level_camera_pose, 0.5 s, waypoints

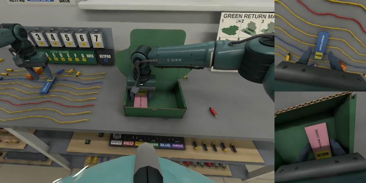R 16 426 376, 0 100 2, -100 0 5, 65. L -453 388 477, 0 100 0, -100 0 -7, 55. Base. Head 3 46. Camera 444, 0 71 70, 100 0 0
R504606344500600502400500505065 L387597369500600500400500493055 B500500500 E500500

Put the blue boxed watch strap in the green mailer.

R507583344500600504400499508065
